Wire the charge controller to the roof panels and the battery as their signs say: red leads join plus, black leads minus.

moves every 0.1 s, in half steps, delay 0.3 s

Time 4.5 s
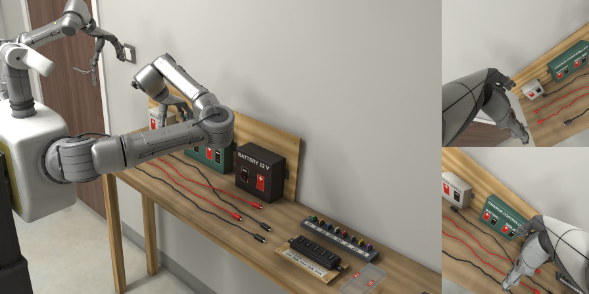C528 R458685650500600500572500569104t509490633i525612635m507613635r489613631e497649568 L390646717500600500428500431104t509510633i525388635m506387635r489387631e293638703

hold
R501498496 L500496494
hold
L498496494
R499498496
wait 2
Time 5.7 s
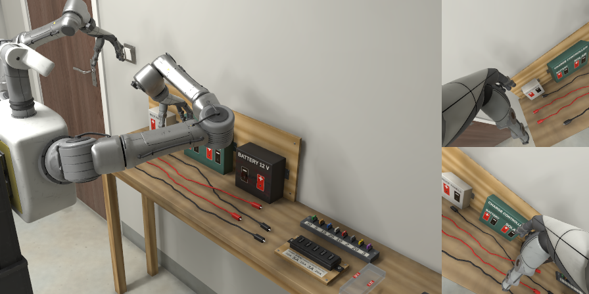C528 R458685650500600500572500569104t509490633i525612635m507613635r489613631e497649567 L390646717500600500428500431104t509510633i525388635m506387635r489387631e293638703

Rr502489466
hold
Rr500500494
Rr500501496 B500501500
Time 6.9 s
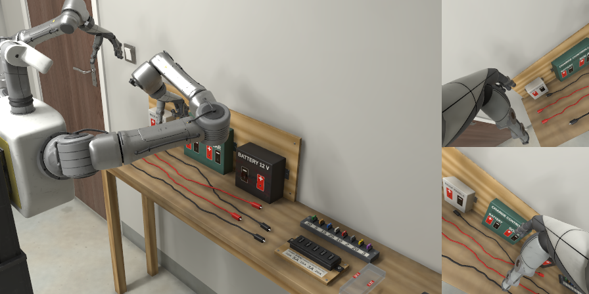C528 R454685658500600500572500569104t509490633i526612635m507613635r490543572e492649577 L386646725500600500428500431104t509510633i525388635m506387635r489387631e289638713

B521563499
B522563500
B522562500
B521560499
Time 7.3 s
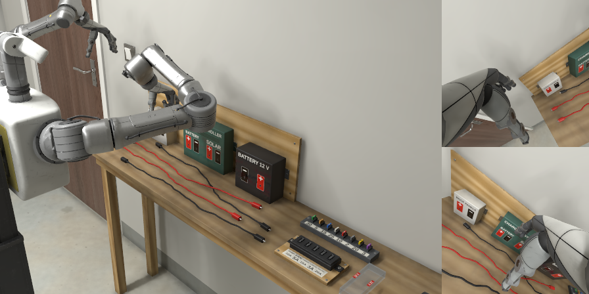C528 R444685681500600500572500569104t509490633i526612635m507613635r490543572e482649599 L376646749500600500428500431104t509510633i525388635m506387635r489387631e279638736

B519556499
B517550500
B514542500
B511534500
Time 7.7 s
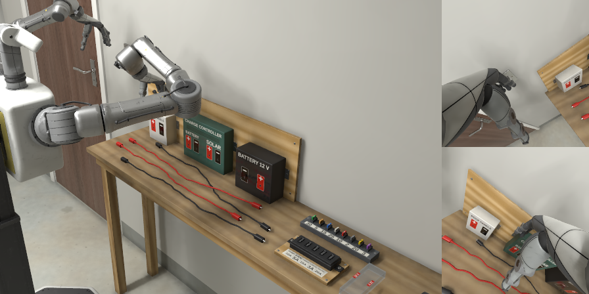C528 R432685708500600500572500569104t509490633i526612635m507613635r490543572e470648625 L364646775500600500428500431104t509510633i525388635m506387635r489387631e267638762

B509525500
B506515499
hold
hold
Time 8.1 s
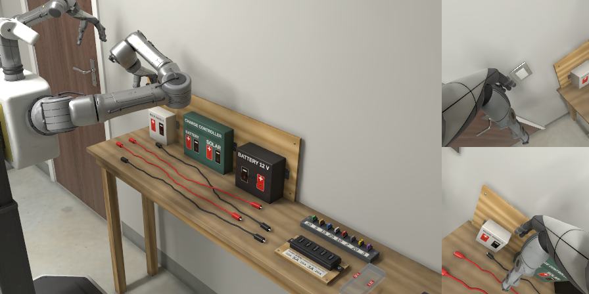C528 R423685726500600500572500569104t509490633i526612635m507613635r490543572e462648642 L355646793500600500427500431104t509510633i525388635m506387635r489387631e259638780

hold
hold
hold
hold
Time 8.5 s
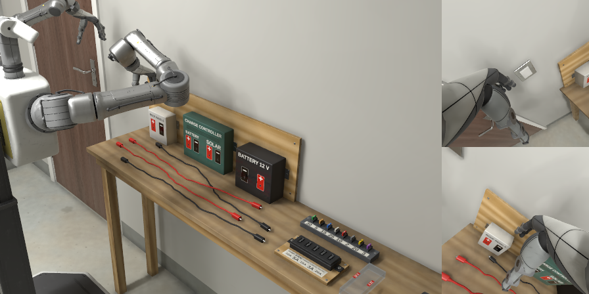C528 R422685729500600500573500569104t509490633i526612635m507613635r490543572e461649646 L355646796500600500427500431104t509510633i525388635m506387635r489387631e258638784

hold
hold
R492510496t500503501i500499500m500499500
R482524502t501506501i500495501m500496500
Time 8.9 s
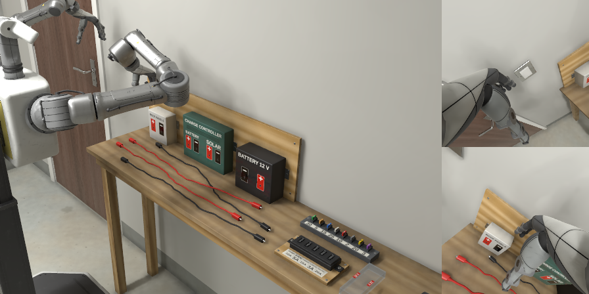C528 R422685729500600500573500569104t509490633i526612635m507613635r490543572e460649647 L354646797500600500427500431104t509510633i525388635m506387635r489387631e258638784

R469546509503502501500t501509500i500492500m500493500
R458564513504502501500t502510500i500491500m500490500
R450574514506502500500t502509500i500491500m500490500
R448578515506502500500t502510500i500491500m500489500
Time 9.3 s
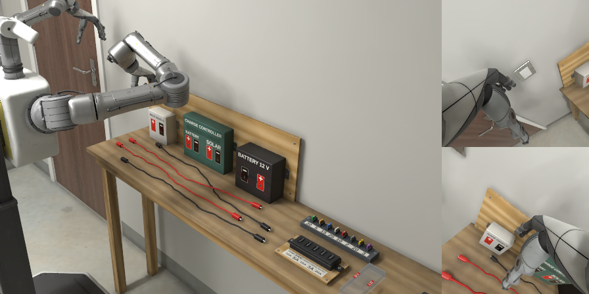C528 R420688729500600500573500569101t509493634i526610635m507611635r490543572e460650648 L355646796500600500427500431104t509510633i525388635m506387635r489387631e258638784

R450582516504502501500t502510500i500490500m500490500e476558541
R455582516504502501500t502511500i500489500m500489500e475562537
R468580516504502501500t502510500i500489500m500490500e481558524
R480576516t502510500i500489500m500489500e486552514
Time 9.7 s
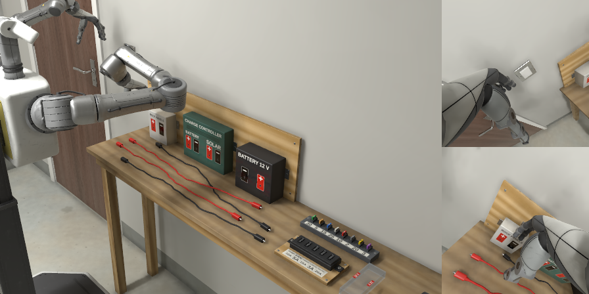C528 R411703733500600503574498567076t511506634i526597636m506598635r490543572e456659656 L355646797500600500427500431104t509510633i525388635m506387635r489387631e258638784

R492572514503500501500t501509500i500490500m500489500e488548507
R503568514t501509500i500490500m500489500e491546499
R507560514t501508500i500494500m500495500
R512554510t500502500i500495500m500495500
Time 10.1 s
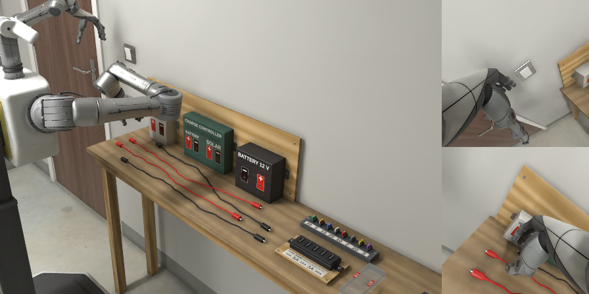C528 R403721738500600506575497566048t513519634i526583636m506584635r490543572e452671662 L355646797500600500427500431104t509510633i525388635m506387635r489387631e258638784

R511540507t500503500
R508524504t500505499i500496499m500496499r500500499
Rt500500501i500499500m500499500
Rt500501500i500499500m500499500
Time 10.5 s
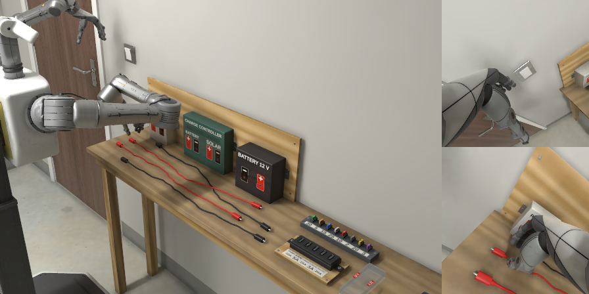C528 R405735741499600506575497566029t515528634i526573636m506574635r490543572e450679662 L355646796500600500427500431104t509510633i525388635m506387635r489387631e258638784

R499498498t500499500i500501500m501500500
hold
hold
hold
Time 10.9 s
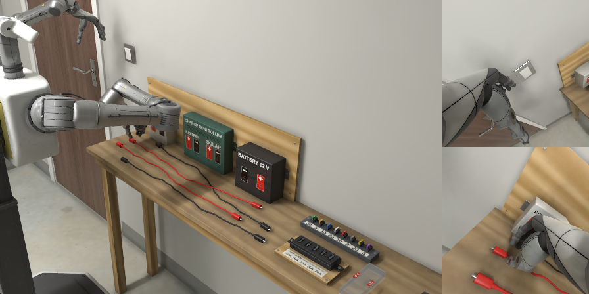C528 R406738742499600506575496566024t515530634i526570635m506571635r490543571e450680661 L355646796500600500427500431104t509510633i525388635m506387635r489387631e258638784

R496508501
R493516505
R489520506
R490522508
R492522507
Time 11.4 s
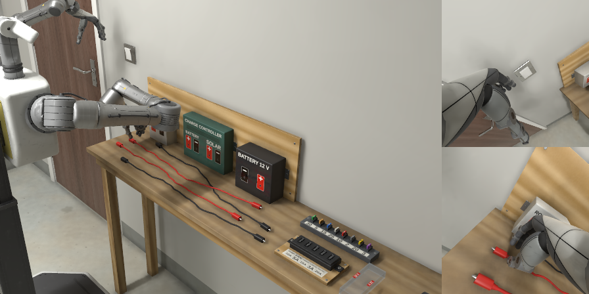C528 R405739743499600506575497566025t515530634i526571635m507571635r490543571e450681662 L355646796500600500427500431104t509510633i525388635m506387635r489387631e258638784

R493522505
R494518502
R496514501
R497508499
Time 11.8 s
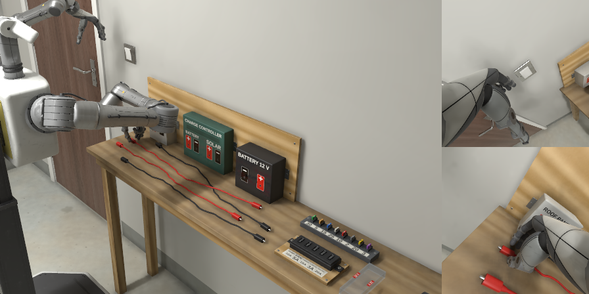C528 R403744745499600506575497566025t515530634i526571635m507571635r490543571e447684664 L355646797500600500427500431104t509510633i525388635m506387635r489387631e258638784

hold
L500500500
Rt500499501
hold
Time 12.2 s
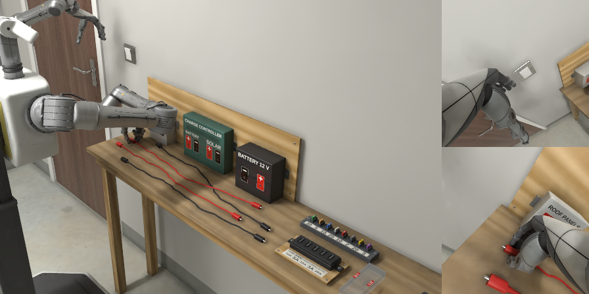C528 R403746745499600506575497566025t515530634i526571635m507571635r490543571e446685664 L355646796500600500427500431104t509510633i525388635m506387635r489387631e258638784

R499508498502502499500
hold
Rt500499501
R497508499t500501500i500499500m499499500
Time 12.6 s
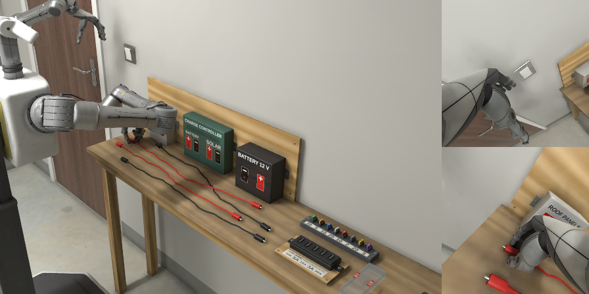C528 R403746745499600506575497567024t515530634i526571635m507571635r490543571e446685664 L355646796500600500427500431104t509510633i525388635m506387635r489387631e258638784

R497502499t501504500i500496500m499496500
R497498497501500497500t501504500i500496500m500496500
R497498497t501504500i500496500m500496500
Rt501504500i500496500m500496500
Rt501504500i500496500m500496500
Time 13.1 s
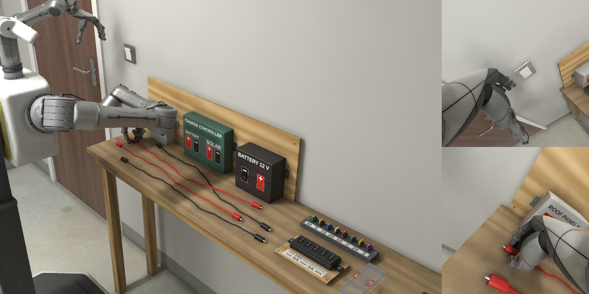C528 R402746746499600506575497566021t515532634i526569635m506568635r490543571e446685664 L354646797500600500427500431104t509510633i525388635m506387635r489387631e258638784

Rt501504500i500495500m500495500
Rt500505499i499498499m500498499
Rt501515495i498493498m500494497r500500498
Rt503526490i498489495m499489494r500500497
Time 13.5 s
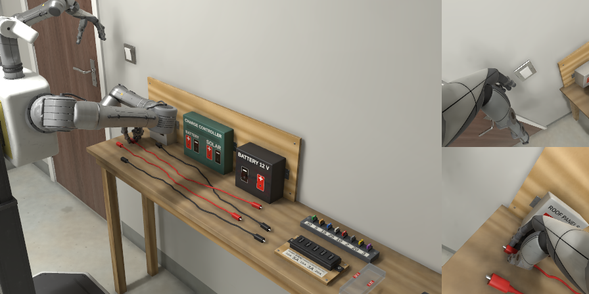C528 R402746745500600507575496566013t516535635i526565636m507565636r490543571e446685665 L354646797500600500427500431104t509510633i525388635m506387635r489387631e258638784

Rt503527489i498487495m499487494r500500497
Rt503527489i498485495m499486494r500500497
Rt503527489r500500497
R499494498t503527489r500500497
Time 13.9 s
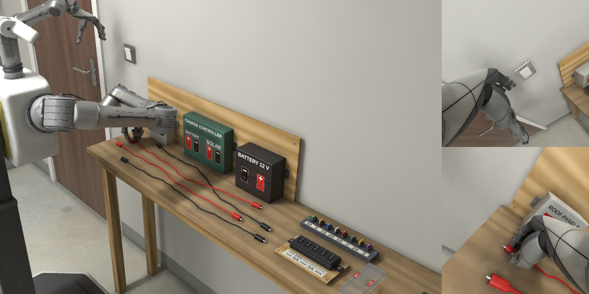C528 R402746745500600507575496566010t516537634i526564635m507564635r490544569e446685665 L355646797500600500427500431104t509510633i525388635m506387635r489387631e258638784

R501482496t503527489i497486494r500500497
R504466492500502500500t503527488r500501497e504488501
R515452484500510500500t503528488r500501497e511484494
R528448471500518500500t503527489e517474488
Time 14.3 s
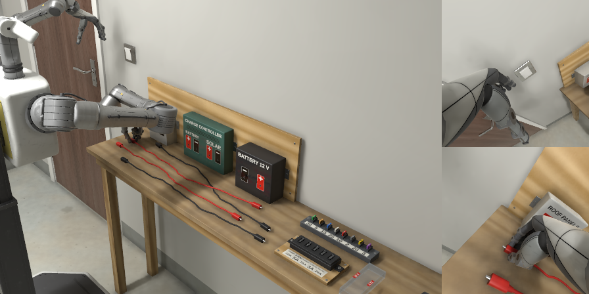C528 R402746745500600507575496566010t516537634i526563636m507564635r490544565e446685665 L355646797500600500427500431104t509510633i525388635m506387635r489387631e258638784

R542456457498528501500t503527489r499501498e522456485
R553468447498534501500t503527489e527440482
R558474443501538502500t503527489r500502499e525434480
R558476443501540502500t503527489e522432479
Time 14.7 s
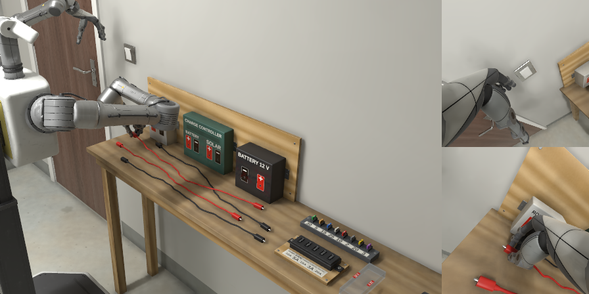C528 R406736741500600507581496559010t516537634i526563635m507564635r490545561e449681663 L355646797500600500427500431104t509510633i525388635m506387635r489387631e258638784

R557478441498540501500t503527489r500501500e522432477
R557482441498538501500t503527489m499486493e521446471
R558486443498538501500t503527489e519456470
R560490442498540501500t503527489e516462469 Le505504502
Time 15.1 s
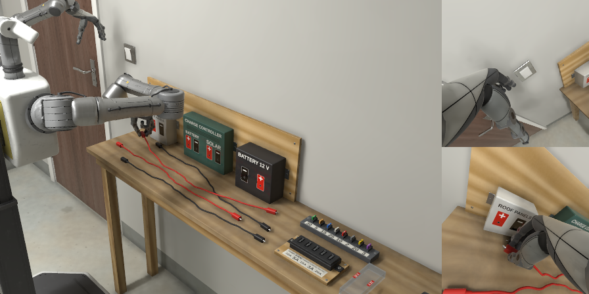C528 R418731730501600507594497534010t516537634i526563635m507564635r489547560e454667658 L355646797500600500427500431104t509510633i525388635m506387635r489387631e258638784

R560492442498540501500t503527489e514462469
R557498441499538503500t503527489e516468462
R558500443499538503500t503527489e514466463
R558504443498540501500t503527489e511476466
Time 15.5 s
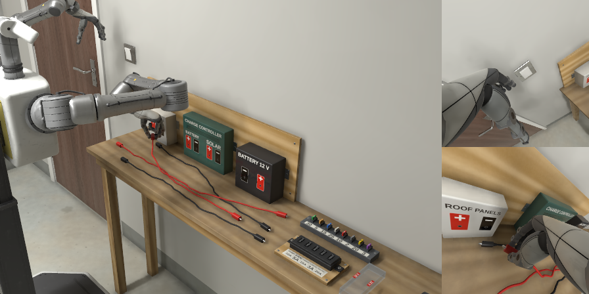C528 R431728717502600507600498506010t516537634i526563635m507563635r489547560e459657651 L355646797500600500427500431104t509510633i525388635m506387635r489387631e257638784

R556504443498538501500t503527489e513494461
R555506446498536501500t503527489e515502458
R548506451498532501500t503527489e510492469
R538506458500526500500t503527489e504482477
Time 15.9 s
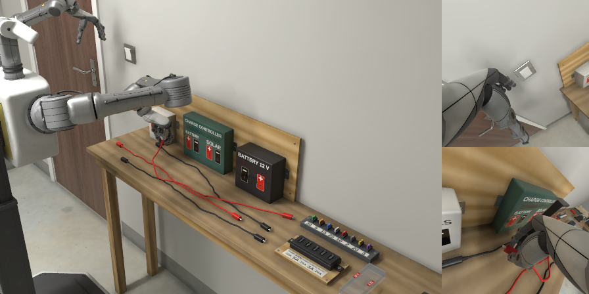C528 R443729706502600506597499477010t516537634i526563635m507563635r489547560e462650643 L354646796500600500427500431104t509510633i525388635m506387635r489387631e257638784

R526502473500518500500t503527489e503484484
R517500483500512500500t503527489
Rt503527489
Rt503527489
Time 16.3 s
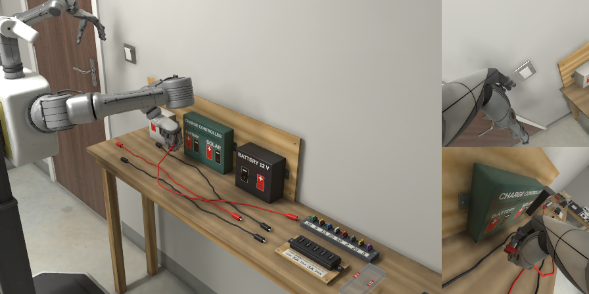C528 R453730696503600506590500457010t516537634i526563635m507563635r489547560e464648635 L355646796500600500427500431104t509510633i525388635m506387635r489387631e257638784

R499498496t503527489
Rt503527489
Rt503527489
Rt503527489
Rt503527489
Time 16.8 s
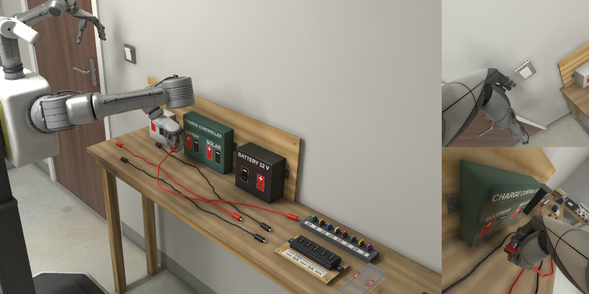C528 R454730695503600505589500453010t516537634i526563635m507563635r489547560e464647634 L355646797500600500427500431104t509510633i525388635m506387635r489387631e257638784

R503500503500506500500t503527489
R505502509498512501500t503527489
R509504514498520501500t503527489
R511506519498528501500t503527489e490508538
R513508523500530500500t503527489e487498541
R515506522500528500500t503527489e488500536
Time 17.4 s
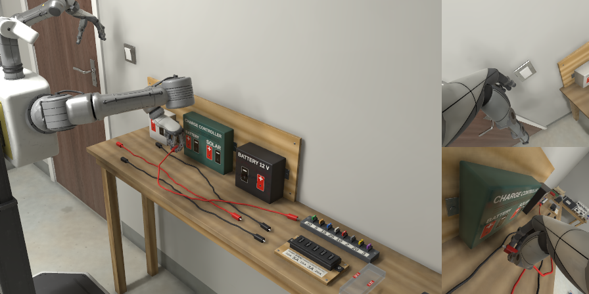C528 R455731696503600505586500450010t516537634i526563635m507563635r489547560e464648635 L355646796500600500427500431104t509510633i525388635m506387635r489387631e257638784

R512504517500522500500t503527489e489504529
R512502515500516500500t503527489e491498522
R510502511500510500500t503527489e491498522
R512500510t503527489e492496520
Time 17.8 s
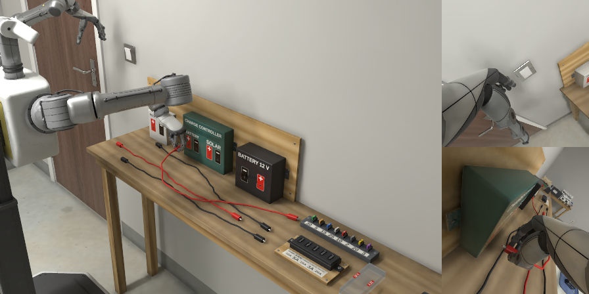C528 R458733701503600503574500433010t516537634i526563635m507563635r489547560e462649643 L355646797500600500427500431104t509510633i525388635m506387635r489387631e257638784

R513498512502502499500t503527489e494494513
R514498510t503527489
R512498509t503527489
R509498507t503527489
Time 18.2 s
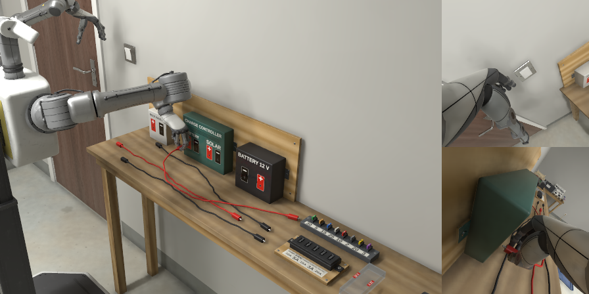C528 R460733704503600502568500427010t516537634i526563635m507563635r489547560e460648647 L355646797500600500427500431104t509510633i525388635m506387635r489387631e257638784

R506498504t503527489
Rt503527489
Rt503527489
Rt503527489
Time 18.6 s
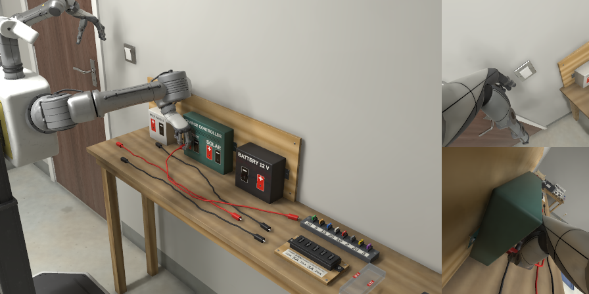C528 R463733706503600503568500426010t516537634i526563635m507563635r489547560e459648648 L354646796500600500427500431104t509510633i525388635m506387635r489387631e257638784

Rt503527489
Rt503527489
R506498504t503527489
R508498505t503527489
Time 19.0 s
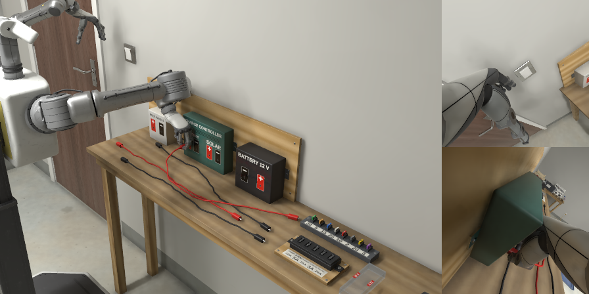C528 R463733706503600503568500426010t516537634i526563635m507563635r489547560e459648649 L354646796500600500427500431104t509510633i525388635m506387635r489387631e258638784

Rt503527489
Rt503527489
Rt503527489
Rt503527489
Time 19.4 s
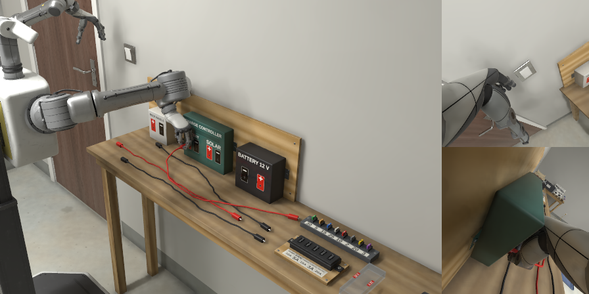C528 R463733707503600502568500426010t516537634i526563635m507563635r489547560e459648649 L354646796500600500427500431104t509510633i525388635m506387635r489387631e258638784

R506500504t504535483i496482492m499482490
R512500509t507548471i495475488m498475485
R515498512t507549470i495474487
R518498515t508550469i496474487
R520500514t508550469
R517500511t508550469
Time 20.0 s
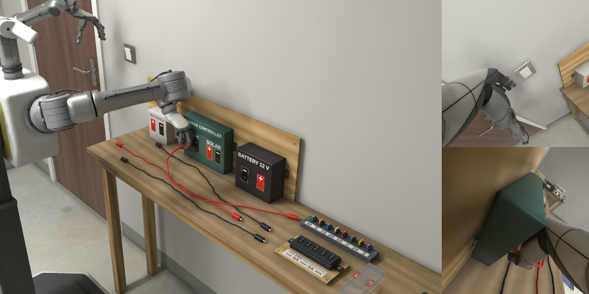C528 R463733707503600502568500426009t516537634i525563635m509563635r489547560e459648649 L354646796500600500427500431104t509510633i525388635m506387635r489387631e258638784

R514500508t508550469
R504500501t508550469
R497498492t508550469
R497498492499502503500t508550469
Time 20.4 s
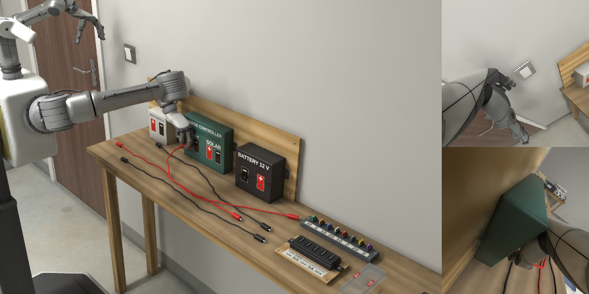C528 R464733708504600503568500427009t516537634i524563635m507562635r489547560e459648650 L354646796500600500427500431104t509510633i525388635m506387635r489387631e258638784

R495498493t508550469
Rt508550469
Rt508550469
Rt508550469
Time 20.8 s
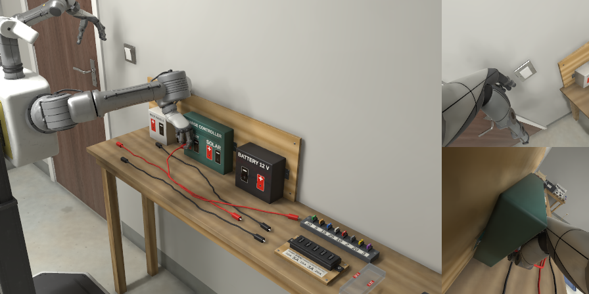C528 R464733708504600503568500427009t516537634i525563635m507562635r489547560e459648649 L355646797500600500427500431104t509510633i525388635m506387635r489387631e258638784

Rt508550469
Rt504536483i497482492m499483491
R498498494t501509498i499496499m500496499
Rt500499500i500501500m499500500
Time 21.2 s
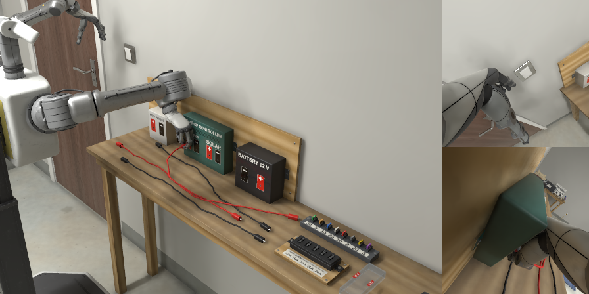C528 R464733708504600503568500427009t516538634i525563635m507562635r489547560e459648649 L355646797500600500427500431104t509510633i525388635m506387635r489387631e257638784

R499498496m499500500
Rt500500499m499500499
Rt500500499i500501499m499500499
Rt500498499i500503500m499503499
